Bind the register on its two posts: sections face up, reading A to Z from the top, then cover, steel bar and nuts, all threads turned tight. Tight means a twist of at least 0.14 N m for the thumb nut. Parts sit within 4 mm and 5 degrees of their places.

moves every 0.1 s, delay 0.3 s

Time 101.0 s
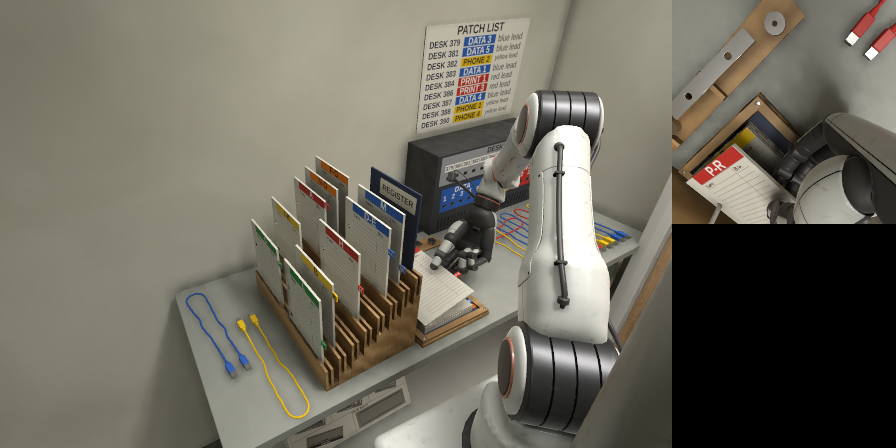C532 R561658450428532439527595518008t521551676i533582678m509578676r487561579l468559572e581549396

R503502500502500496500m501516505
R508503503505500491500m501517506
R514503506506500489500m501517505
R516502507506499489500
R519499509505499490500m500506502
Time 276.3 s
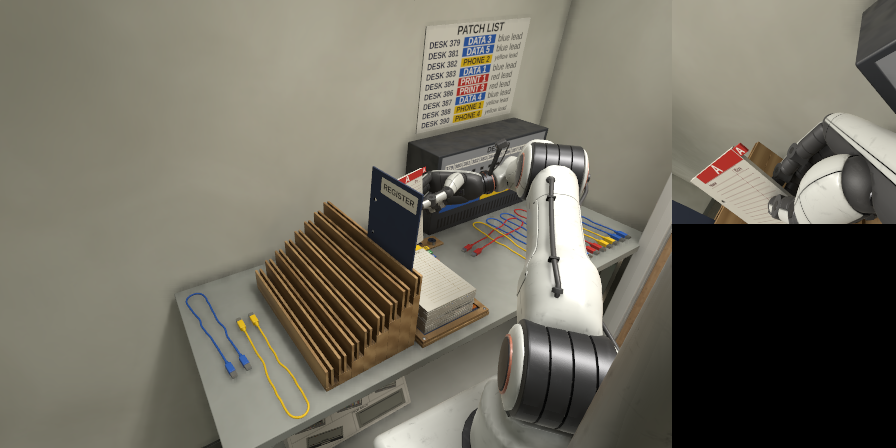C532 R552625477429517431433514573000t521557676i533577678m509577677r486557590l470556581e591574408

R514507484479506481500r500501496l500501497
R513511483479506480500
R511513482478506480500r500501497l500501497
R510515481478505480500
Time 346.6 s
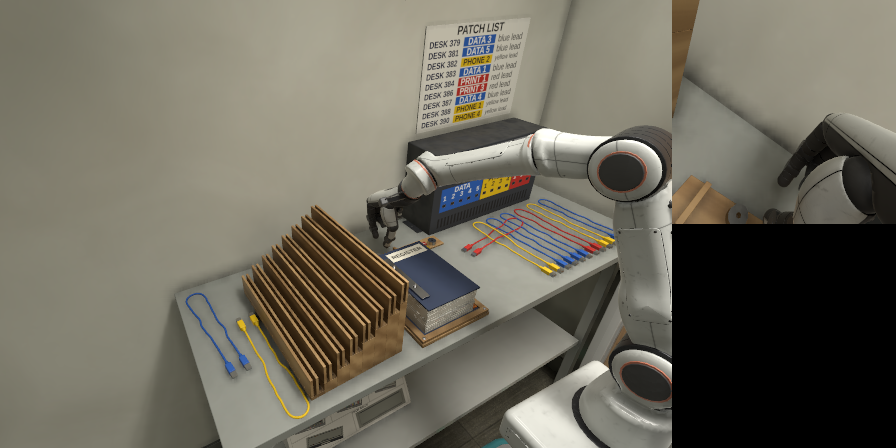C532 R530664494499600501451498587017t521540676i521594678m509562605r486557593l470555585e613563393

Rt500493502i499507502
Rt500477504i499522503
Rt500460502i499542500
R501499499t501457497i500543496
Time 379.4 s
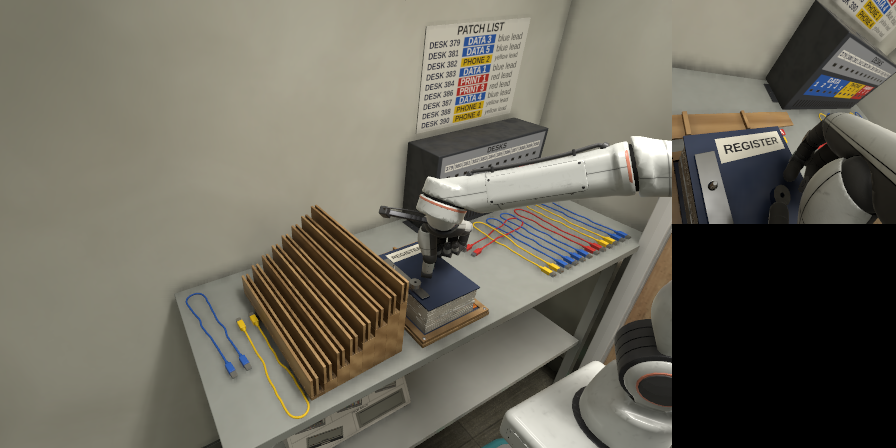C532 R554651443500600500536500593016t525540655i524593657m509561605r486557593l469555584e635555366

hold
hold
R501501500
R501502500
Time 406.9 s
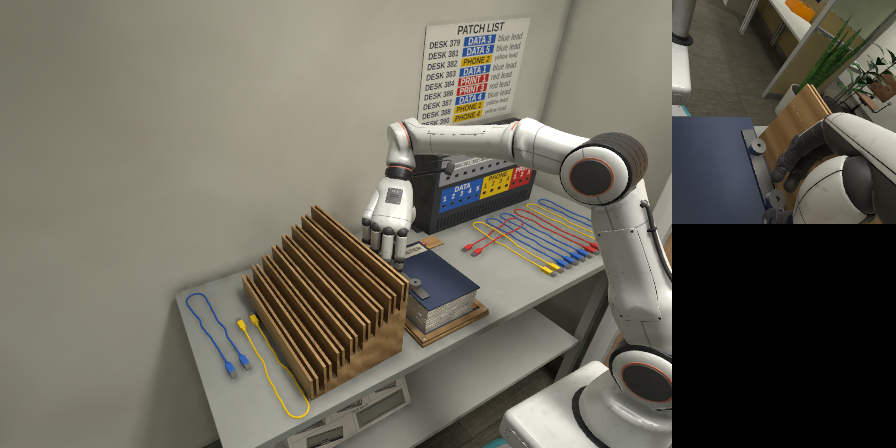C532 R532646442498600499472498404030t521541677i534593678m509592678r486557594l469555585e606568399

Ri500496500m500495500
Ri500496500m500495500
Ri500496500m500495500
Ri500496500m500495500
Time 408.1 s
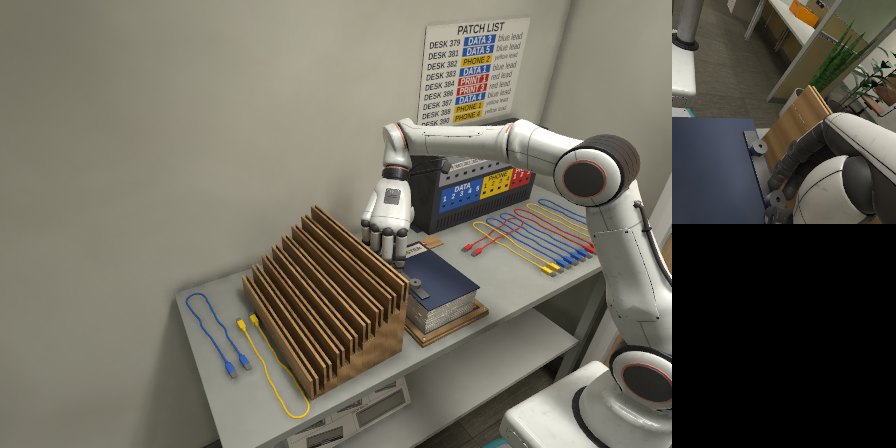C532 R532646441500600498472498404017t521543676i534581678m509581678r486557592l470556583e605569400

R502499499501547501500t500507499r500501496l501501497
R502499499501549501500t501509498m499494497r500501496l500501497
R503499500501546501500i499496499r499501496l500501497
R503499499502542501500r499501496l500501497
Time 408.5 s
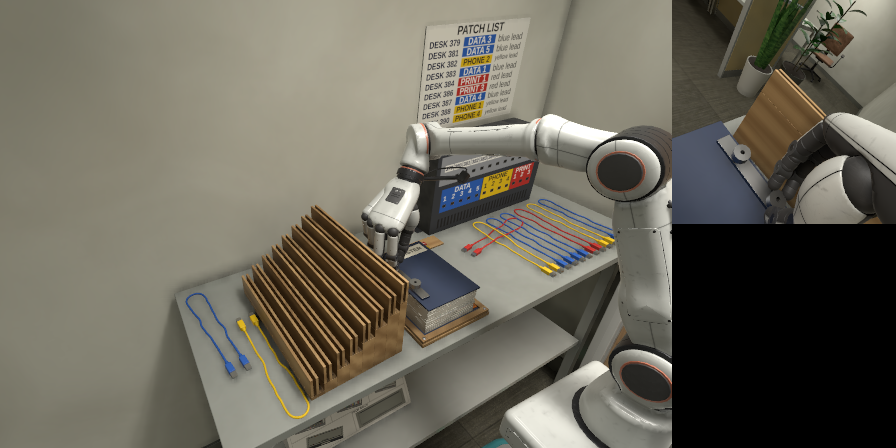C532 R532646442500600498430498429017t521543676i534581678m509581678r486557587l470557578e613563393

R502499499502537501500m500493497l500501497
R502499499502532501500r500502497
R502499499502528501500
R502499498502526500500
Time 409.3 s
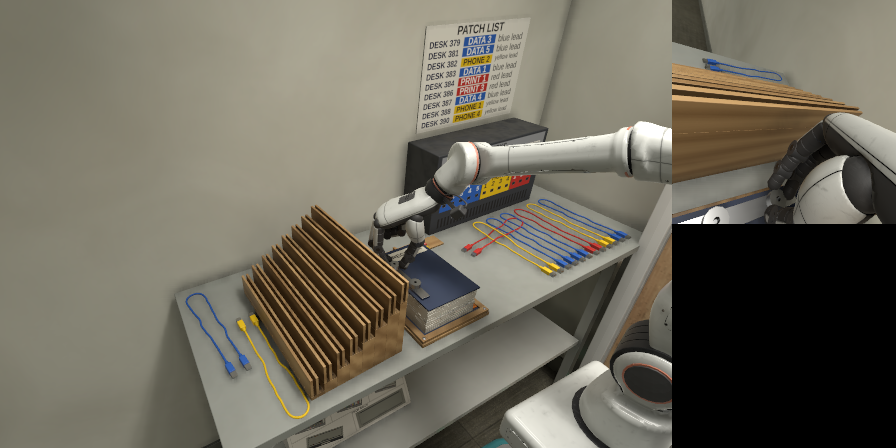C532 R532646442499600500405499530016t521545676i534582678m509582678r486560580l469559573e635555367

R502500498501521500500
R502500498501521499500
R502499498501521499500
R502499498501521499500
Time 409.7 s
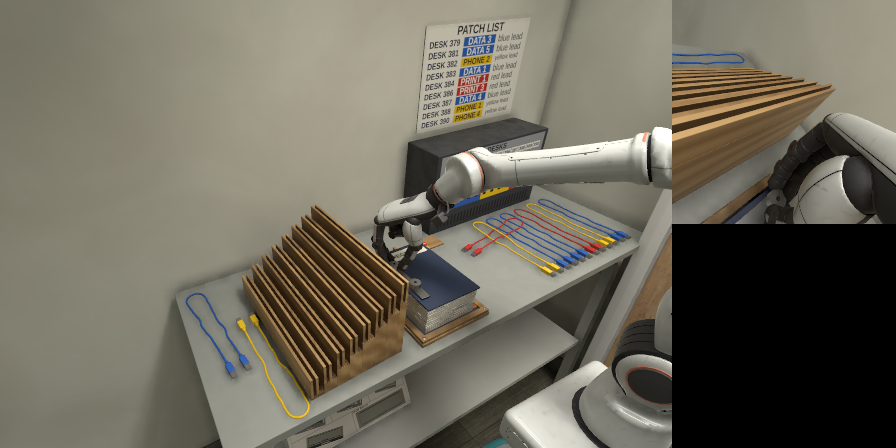C532 R532646442498600500419498558016t521545676i534582678m509582679r485561580l469559572e639555363

R502500498500522499500
R501500499500522499500t500506499i499494498m499491496
R501500498500525499500
R502499498501532499500
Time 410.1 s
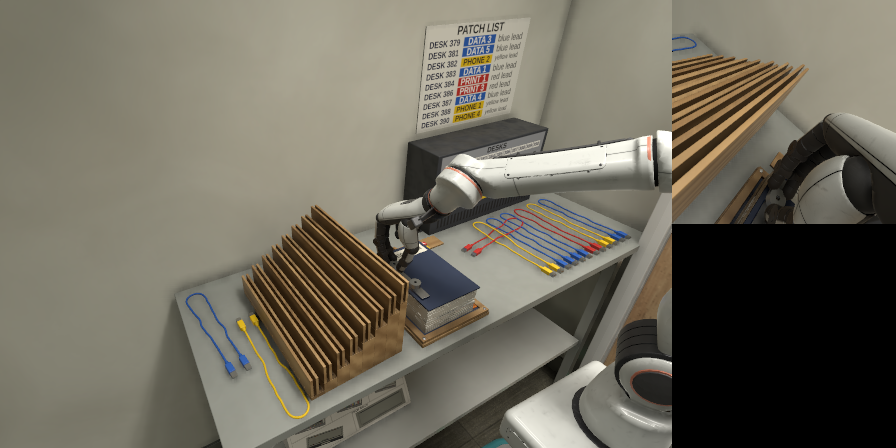C532 R532646442498600501441498581016t521546676i534583678m509582679r485561580l469559572e640555362

R502499499501540499500t499506498
R501500499500543499500
R501500499500547499500
R501499498500548498500
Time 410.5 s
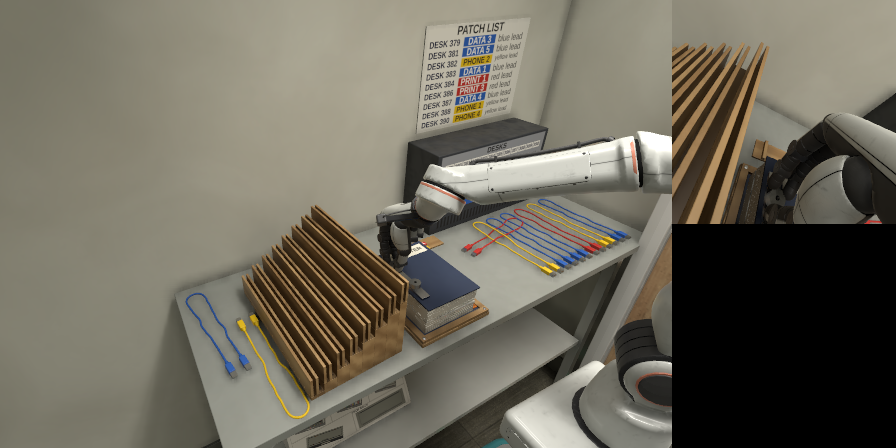C532 R532645442499600502481498598015t522546676i534582678m508581678r485561580l469559572e635555365

R500500498500549498500
R500500499499550499500m500495497
R500501499499549499500m500496498
R501501499499549499500
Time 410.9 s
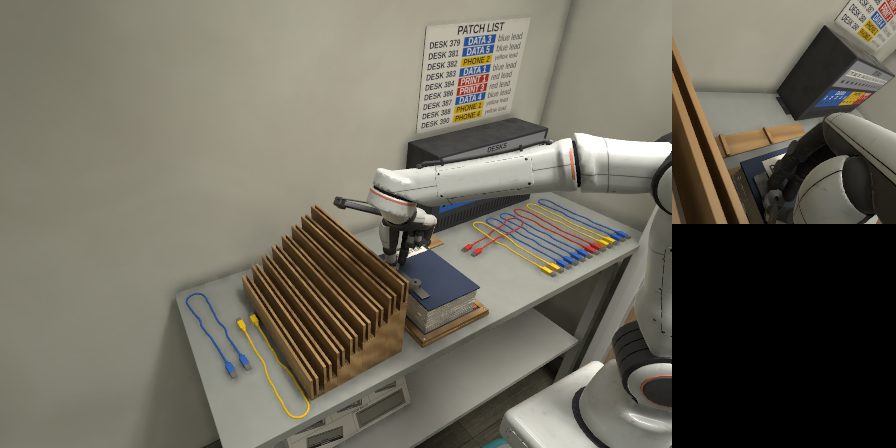C532 R532645442500600502549498587013t521546676i534582678m508579677r485561580l469559572e617557372

R500501499499549499500t501502500i499498499m500497499r500500501
R500502499499547499500r500499502l501499502
R500502499498535500500r500499503l501499503
R500502499499517500500r500499503
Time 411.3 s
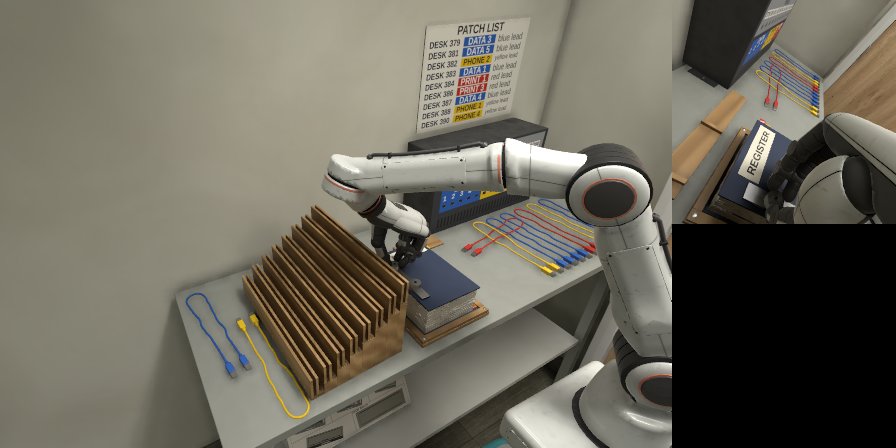C532 R532645442501600502595498530012t520546676i534580678m508579677r485561580l469559573e597566382

R500502499499504500500
hold
hold
Rt500501500i500499500m500499500
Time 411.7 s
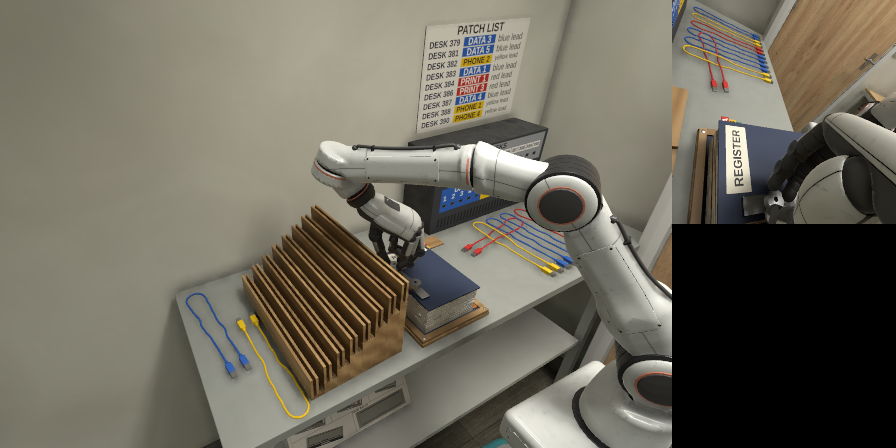C532 R532645442502600500599498490013t520546676i534581677m508579677r486560583l469558575e588574391

Rt500501500i500499500m500500501
R501501499t500499500i500501500m500501500
Rt500498500i500502500m500502500
Rt500497500i500503500m500503500
Rt500497500i500503500m500504500
Rt501493500i500510500m500513500r500499503l500499502
Rt501495500i500511500r500497505l500500504
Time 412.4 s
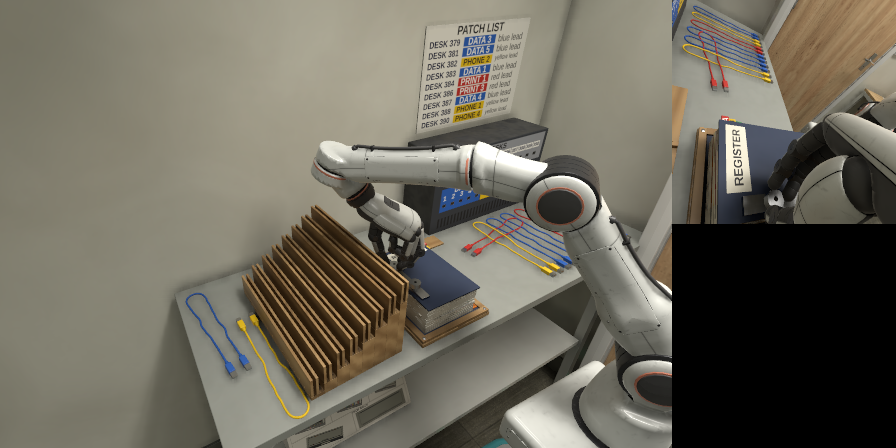C532 R532645442502600500599498490016t520544676i534583678m508580677r486560583l469558576e588574391

Rt501498500i499507500r500497505l500500504
Rt500501500i500501500r500498504l500500504
Ri500499500r500500503
R500498500r500500503l500500502
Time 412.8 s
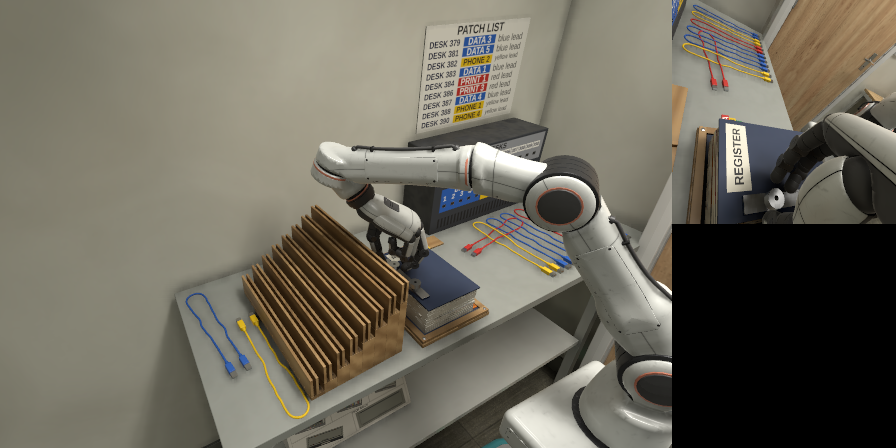C532 R532646442502600500599498490034t521538676i534594678m508593677r486557588l469558579e588574391

R500498500500490500500l501499502
R500499499500473500500r500501502
R501498498500461500500
R501498498500455501500r500501501l501499501
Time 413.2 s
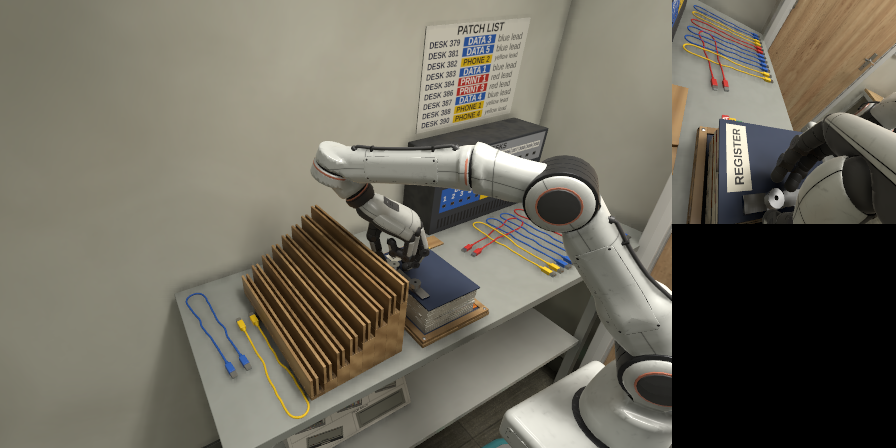C532 R532645442502600500600498492034t521539676i534594678m508594677r486556592l469557582e588575391

R501498498500451501500
R502498498501451501500
R502498498501450501500
R502498498501450501500
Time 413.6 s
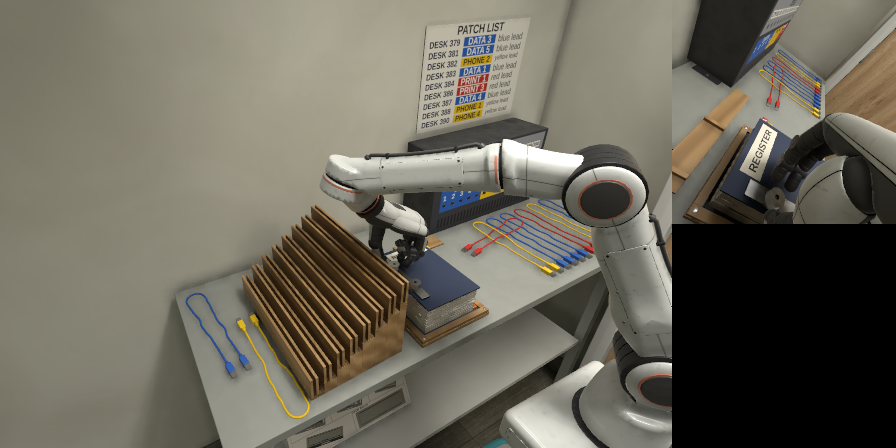C532 R532645442502600500587498549034t521539676i534594678m508594677r486557593l470556584e596567382

R502498498501452501500
R502499499500454501500
R502499499500457501500
R502499499500460502500
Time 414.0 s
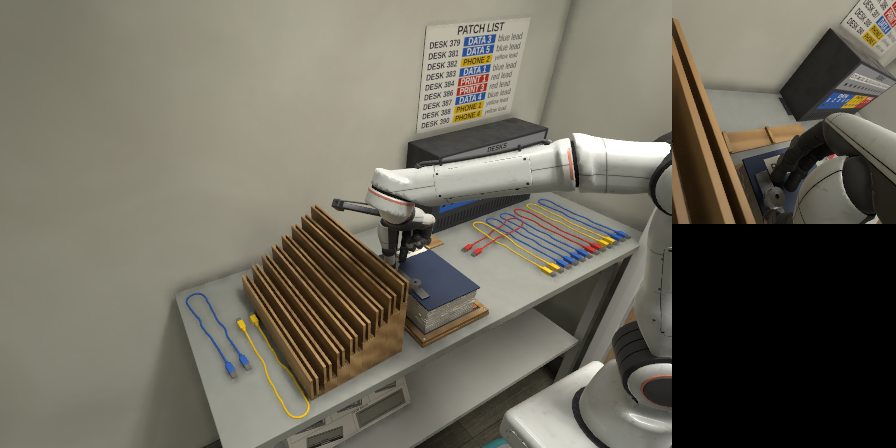C532 R532645441502600501529498596034t521539676i534594678m508594677r486557594l470556584e617558372

R503498499500465502500
R503498500500472502500
R502499500500476502500
R502499501500478502500
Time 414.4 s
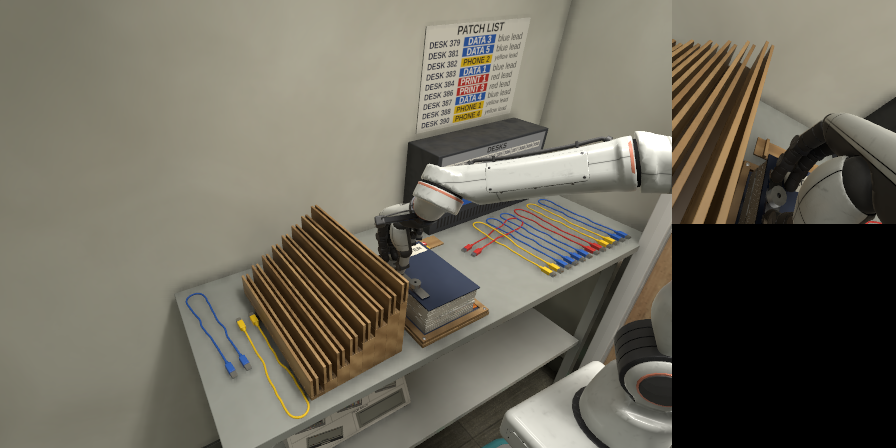C532 R532645441501600501466499594034t521539676i534594678m508594677r486557594l470556584e635555366

R502499501500478501500
R502499501500479501500
R501499501500480501500
R501499501500479501500
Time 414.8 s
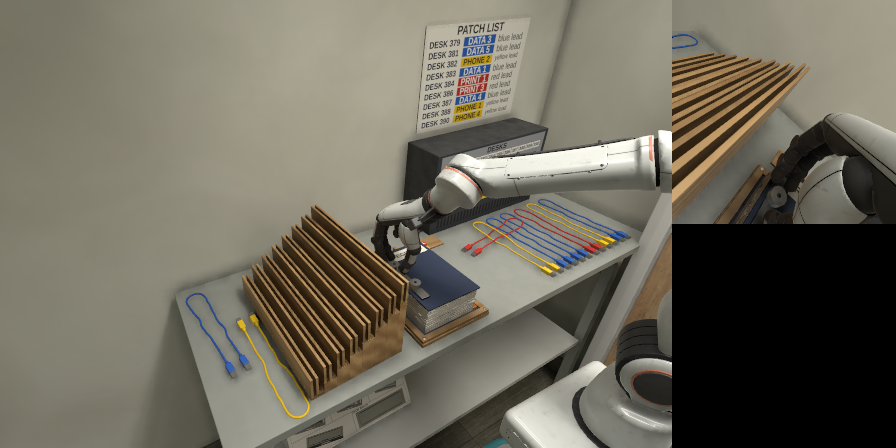C532 R532645441500600501435499576034t521539676i534594678m508594677r486557594l470556584e640555362

R501499500499479501500
R501499500499480501500
R501499501499479501500
R501500501499477501500
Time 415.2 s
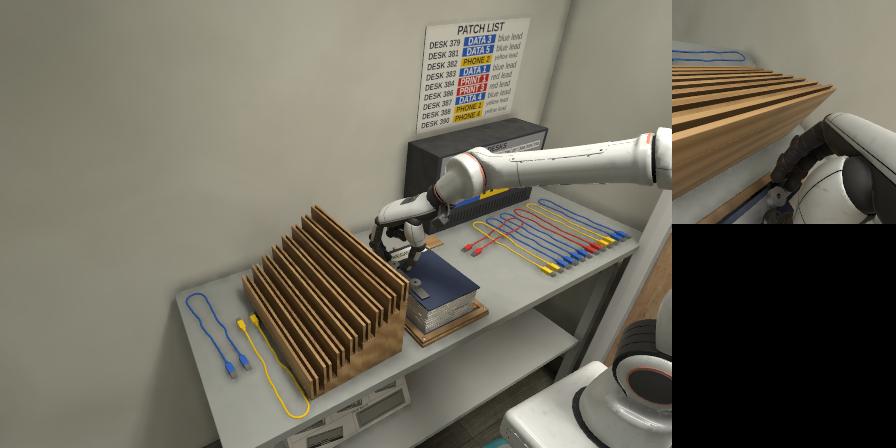C532 R533645441499600502414499552034t521539676i534594678m508594677r486557594l470556584e640555362

R501499501499475501500
R501499501499474501500
R501499501499473501500
R501500501499467500500
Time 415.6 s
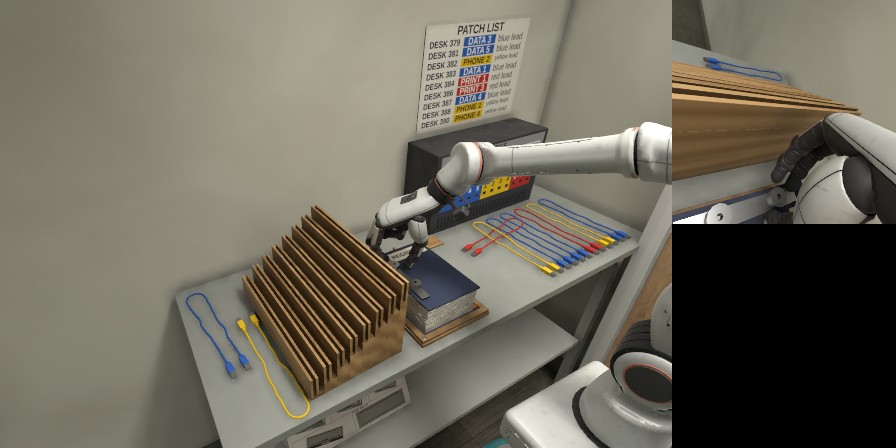C532 R533645441499600501402498520034t521539676i534594678m508594677r486557594l470556584e636555365

R500500501499461500500
R500500501498457500500
R501500501498454499500
R500501500498453499500
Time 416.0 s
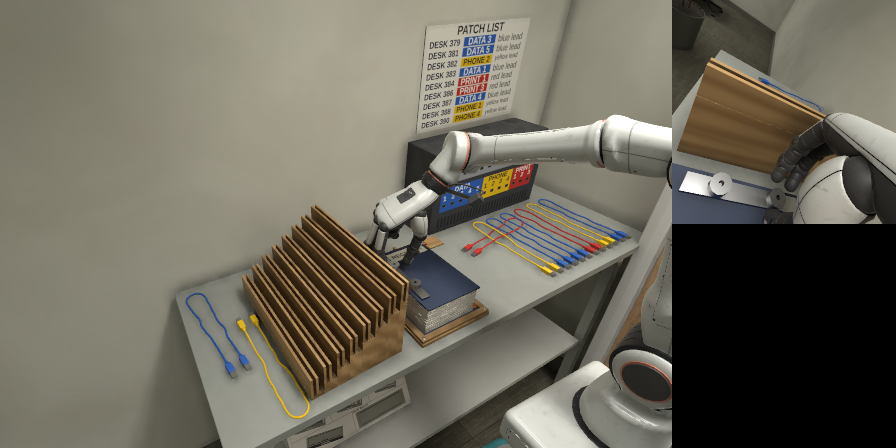C532 R533645442498600501403498474034t521539676i534594678m508594677r486557594l470556584e629556374

R499502499498453499500
R499502499499457498500t500501500i500499500m501499500
R500501499499473498500t500507500i500493500m501493500
R500500499498490498500t500504500i500496500m500497500
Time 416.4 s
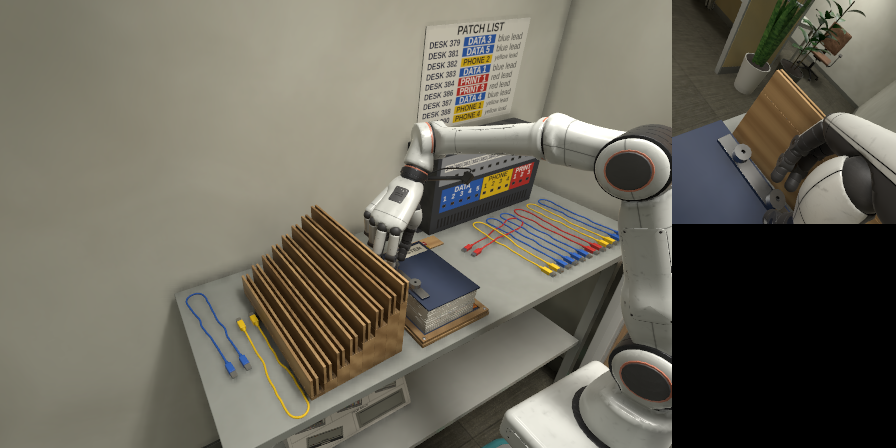C532 R532645442497600500443498418034t521539676i534594678m508594677r486557594l470556584e615562392

Rt501504500i499499500r500500499l500500499
Rt501507498i499499499m500499499r500500496l500500497
Rt501510498i499497499m500496499r500500496l501501496
R501499499500500500500t501509497r500500496l501501496
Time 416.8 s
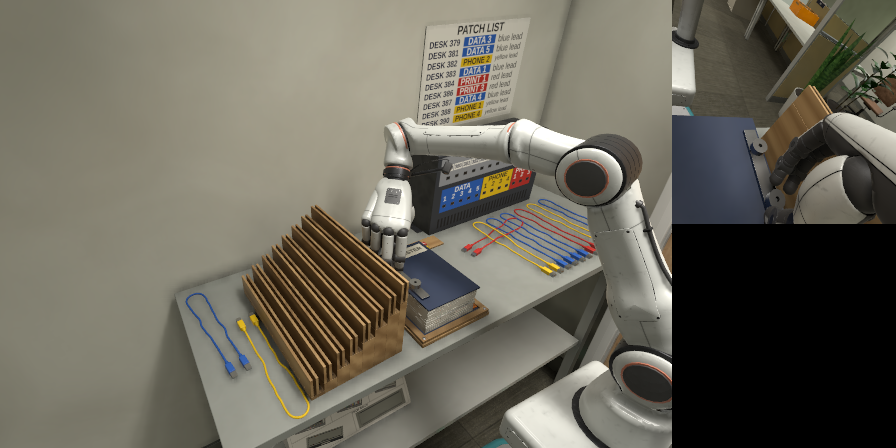C532 R532645442499600498473498404025t521543676i534589678m509590677r486557594l470556584e605569400

R501499498t501509498i500497500r500500496l501501496
Rt501509498m500498500r500500496l501501497
Ri500498500r500501496l500501497
R501499498500502500500t501510498i500498500m500498500r500501496l500501497
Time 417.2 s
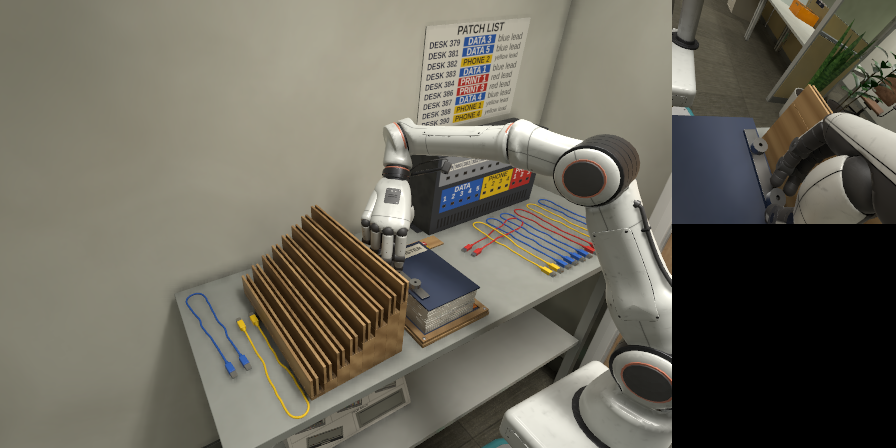C532 R532646442499600498473498404019t521546676i533586677m509586676r486557588l470557579e605569400

R501499497500516500500i500497499r500501496l500501497
R501499497500533500500r499501497l500501497
R501499497500543501500r499501497
R501499498500548501500t503511497i500499500m500498499r499502498
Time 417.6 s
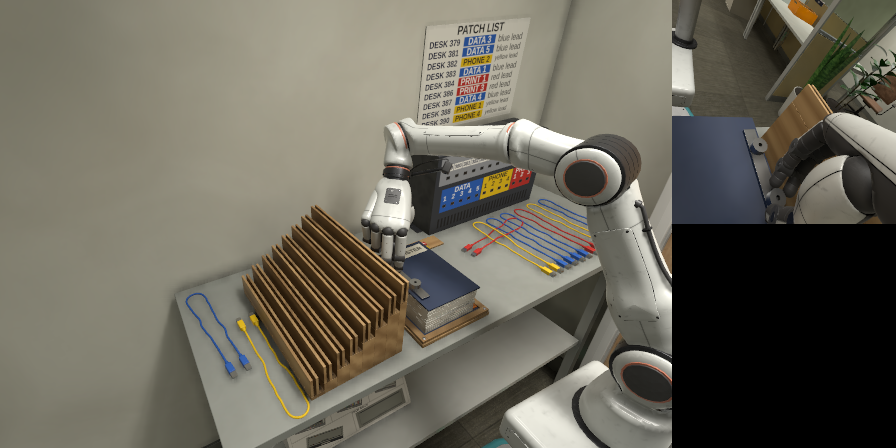C532 R532646442500600499463499407018t520546676i533585677m509585677r486558583l470558575e607567399

R501499498500549501500
R501499498501546502500r500502499
R501499497502542502500i499498499r500502499
R501499497502538502500
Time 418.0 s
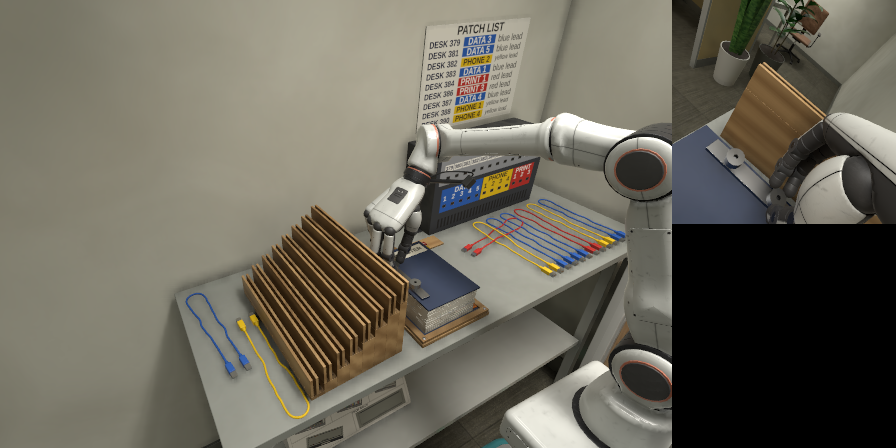C532 R532646442500600498418499443017t520546676i533585677m509585677r486559580l469559573e617561389

R500499498502531501500
R500499498501527501500t504509498
R500499498501526501500
R500499499501525500500
